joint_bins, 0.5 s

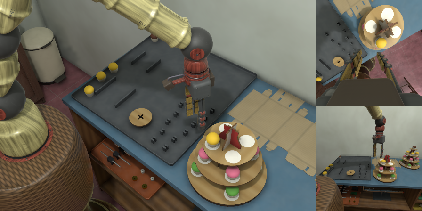R joints 46 18 10 103 0 48 -17, 417 -402 1055, 1 -1 -100, -49 -87 1, 51. Torso joints 251. Base. Camera -144 -846 1899, 45 50 -74, 68 -73 -7

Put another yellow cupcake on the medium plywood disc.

94 98 145 173 124 91 178 113 130 128 128 128
